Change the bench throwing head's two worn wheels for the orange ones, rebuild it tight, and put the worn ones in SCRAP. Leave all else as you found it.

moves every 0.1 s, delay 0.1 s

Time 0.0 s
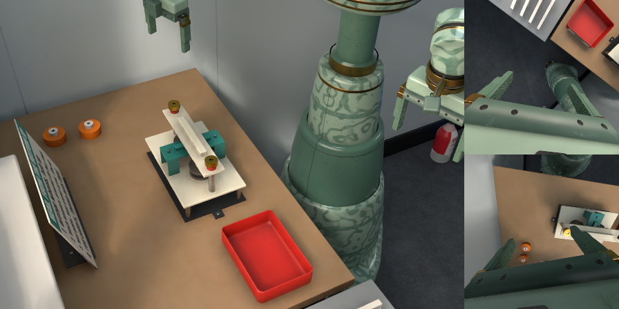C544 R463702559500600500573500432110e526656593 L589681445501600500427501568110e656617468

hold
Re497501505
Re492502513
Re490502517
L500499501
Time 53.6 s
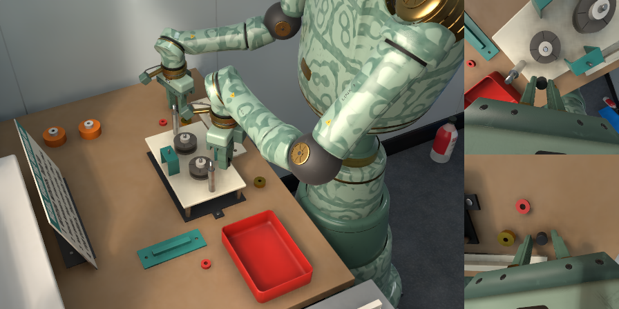C544 R463768573499600500433499574037e533694570 L501744493500600499537501593021e538680434

L545527488500503500500
L540533489500503499500
L533538491500502499500
L521534495500501500500
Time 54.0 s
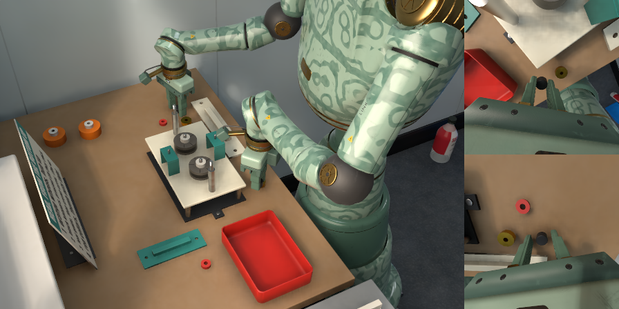C544 R463768573499600500433499574037e533694570 L519758488500600499541500591021e551685427

L510526498
L502517499
L500510499
L500506500
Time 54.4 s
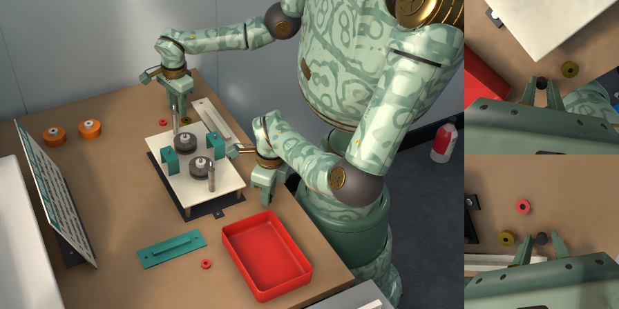C544 R463768573499600500433499574037e533694570 L523768487500600499542501591021e556687428

L500505501500500500517
L499504501
hold
hold
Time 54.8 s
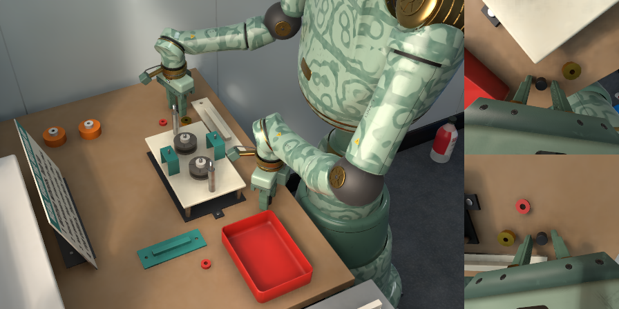C544 R463768573499600500433499574037e533694570 L524769487500600499542501591038e556688428

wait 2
L499484501e496495493
L496467502500500500503
L486458508
L475460516
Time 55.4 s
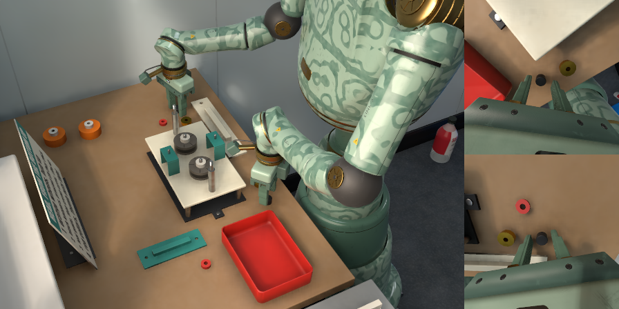C544 R463768573499600500433499574037e533694570 L523763487500600499542501591041e554686426

L465464523
L461469526500501500500
L459471526
L459473526
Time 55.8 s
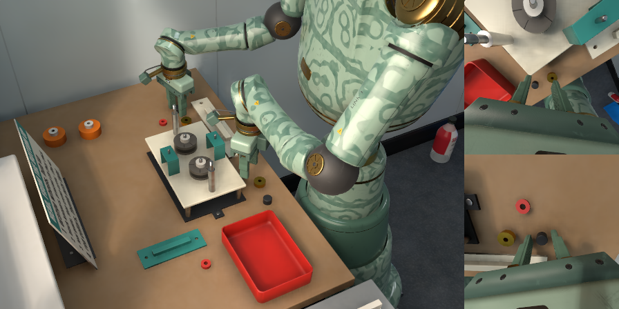C544 R463768573499600500433499574037e533694570 L510748496500600499542501591041e544683433

L458477528
L456482529
L454489530
L455497529
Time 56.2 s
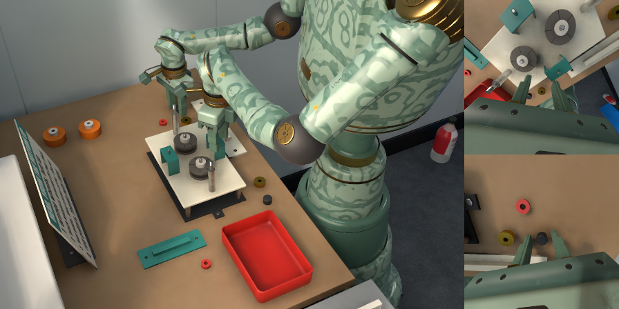C544 R463768573499600500433499574037e533694570 L492738507500600499542501591041e531678447

L459510526
L467522522
L480525512
L492523504
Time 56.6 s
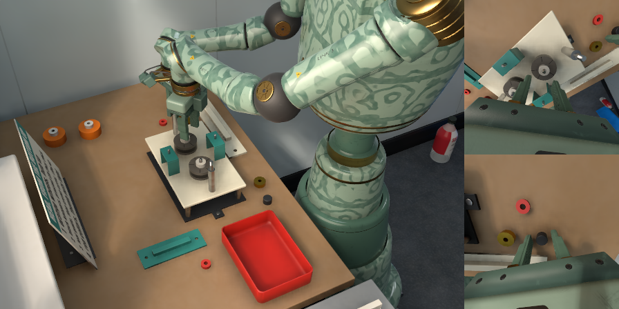C544 R463768573499600500433499574037e533694570 L475741518501600499542500591041e523670467

L499514499
L500506499
hold
L500501500500500501460
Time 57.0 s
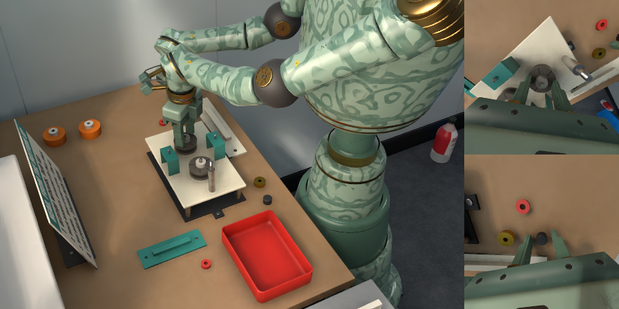C544 R462768573499600500433499574037e533694570 L473747519500600499542500591041e523669473

L500500500
hold
hold
hold
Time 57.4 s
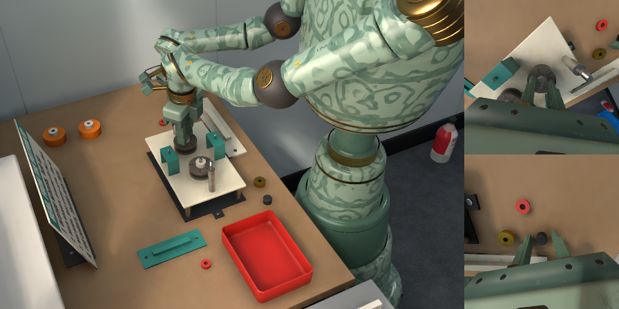C544 R462768573499600500433499574037e533694570 L473748519500600499542501591023e524669473

hold
L500485500
L500468500
L500455499
L503451495e490493477
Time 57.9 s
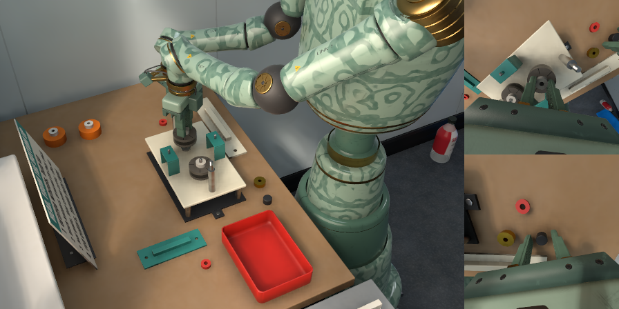C544 R462768573499600500433499574037e533694570 L473739519499600500542501591023e523670469

L512459481e495499464
L522474465
L528485455
L530492453
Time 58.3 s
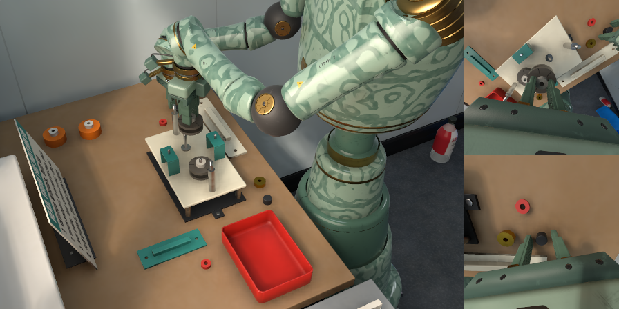C544 R462768573499600500433499574037e533694570 L479724509498600500542501591023e522670454

L531496453499500498500
L531497452
L531500452
L530504452e531502454
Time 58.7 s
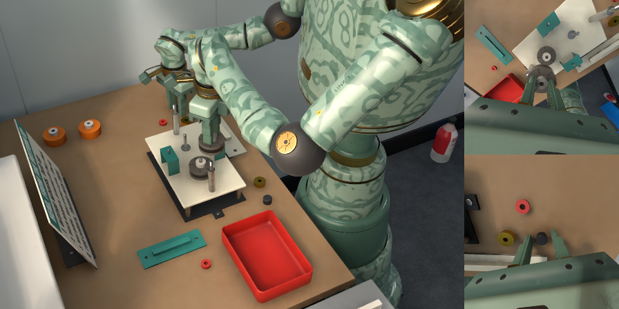C544 R462768573499600500433499574037e533694570 L492722490499600500542501591023e530672432

L529512454
L527521457
L525528460
L525532461
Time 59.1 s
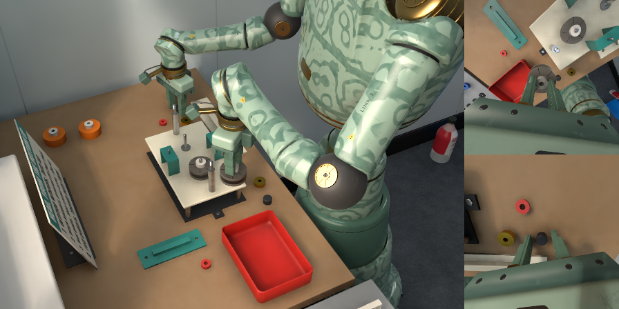C544 R462768573499600500433499574037e533694570 L504729471500600499542501591023e544674414

L524534463
L521534466
L516531475
L510525484
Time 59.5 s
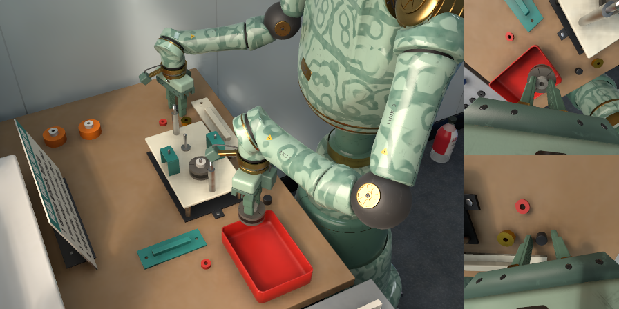C544 R462768573499600500433499574037e533694570 L514743456500600499542501591023e560674405

L504514493
L501505498
hold
hold
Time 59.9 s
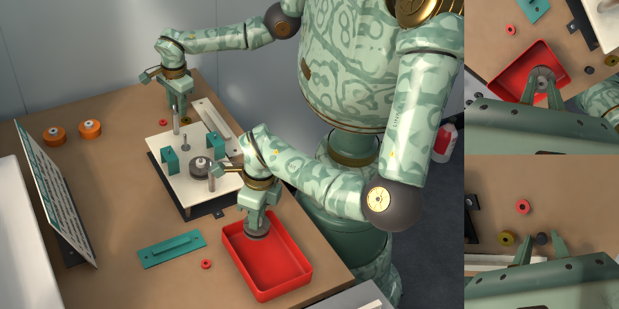C544 R462768573499600500433499574037e533694570 L516748453500600499542501591023e564674404

hold
hold
L499499501
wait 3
L501514498
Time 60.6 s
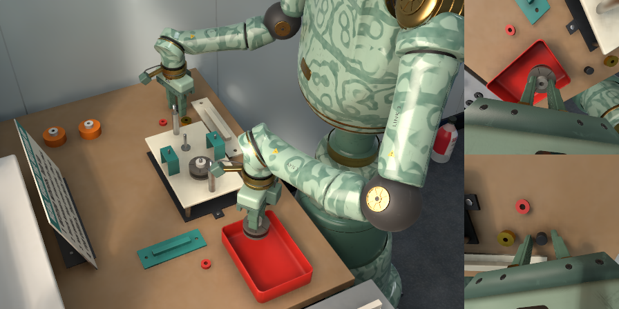C544 R462768573499600500433499574037e533694570 L515748454500600499542501591023e564674404

L502527496
L502530497
L501523499
L500516499
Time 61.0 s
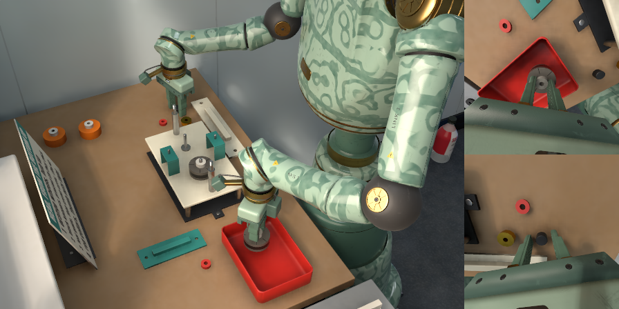C544 R462768573499600500433499574037e533694570 L516758452501600499542501591023e565677406

L500510500501500501517
L500505501
L500501500500500500500
hold
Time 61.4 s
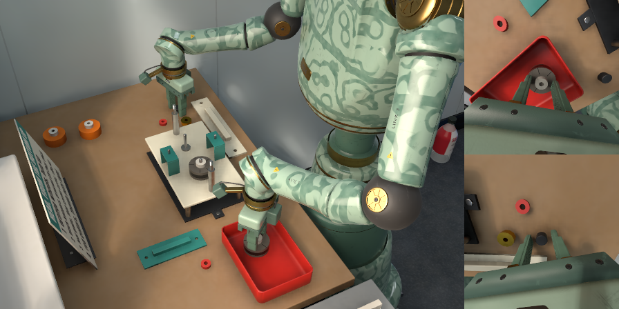C544 R462768573499600500433499574037e533694570 L516762452500600500542500591040e565678408

hold
hold
L499483501
L497466504
L489460515
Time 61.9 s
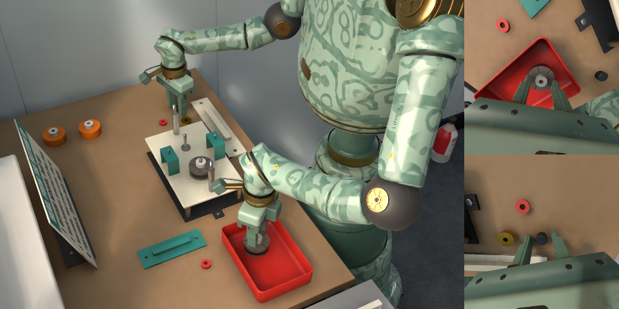C544 R462768573499600500433499574037e533694570 L516757453500600500542500591040e565678407

L480463528
L475467537
L473470539
L473471539
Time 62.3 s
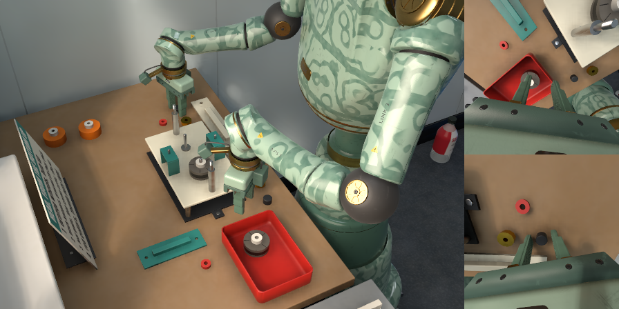C544 R462768573499600500433499574037e533694570 L507742464500600500542500591040e557677410

L472472540
L471474541
L471479541
L471492542
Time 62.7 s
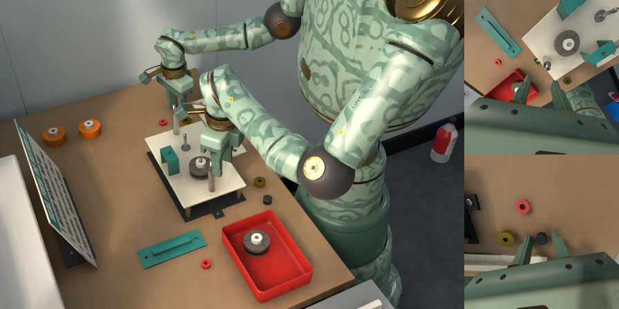C544 R462768573499600500433499574037e533694570 L495731481500600500542500591040e541677422

L473510540
L479529531
L485540520
L493538509
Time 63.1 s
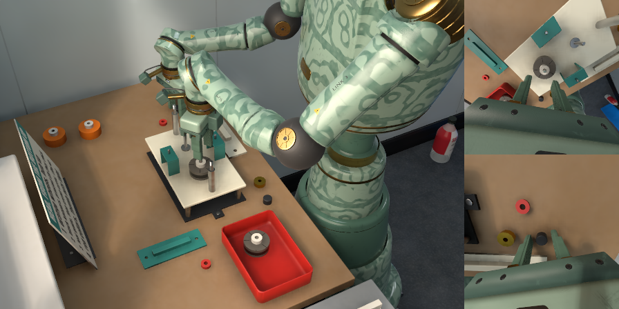C544 R462768573499600500433499574037e533694570 L485738496501600499542500591040e531677440

L498528502
L500516499
hold
hold
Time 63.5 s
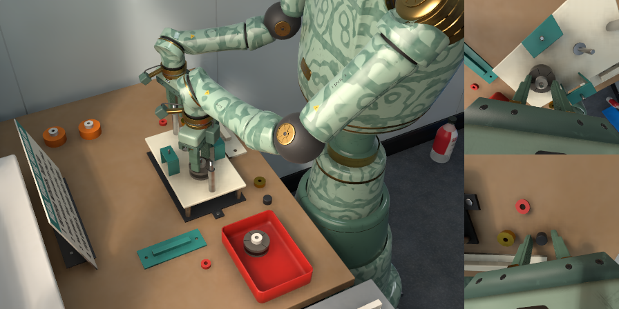C544 R462768573499600500433499574037e533694570 L484747497500600500542500591040e532679446

L500500500500500500460
L500500500
hold
hold
